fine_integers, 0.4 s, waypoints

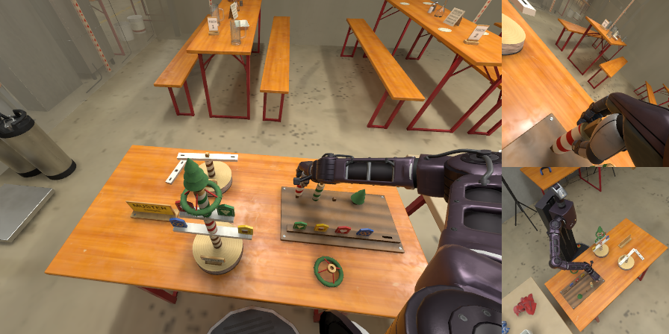R 505 -294 112, 0 1 -100, 99 -14 0, 18, tips 12 24 104, 20 54 105, 6 55 105, -8 36 47, -18 35 43. Base. Head -13 50. Camera 126 -21 701, 63 -15 -76, -23 -97 0
50529,-29407,11249,-23600,-20601,-58,1797,1204,2428,10377,2034,5430,10504,554,5540,10489,-816,3562,4719,-1847,3534,4284,0,0,0,-2337,8663

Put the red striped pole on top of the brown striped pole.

50738,-28388,13361,-23571,-20744,50,305,1490,4773,9478,1858,4314,10088,477,4343,9988,-826,3486,4788,-1798,3449,4278,0,3,-9,-2337,8663
